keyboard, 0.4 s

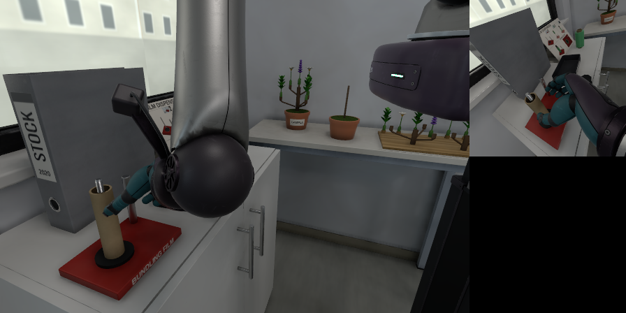R -176 206 360, -80 57 16, 19 0 98, 53, tips 15 14 125, 21 82 126, 4 81 126, -13 81 122, -27 83 109. Base. Camera 344, 0 36 93, 100 1 0

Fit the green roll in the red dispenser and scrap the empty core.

> a27 f19 w5 x12 thumb 1 9 -2 index 0 -6 -1 middle 0 -4 -1 ring 0 -2 0 little 0 -1 0
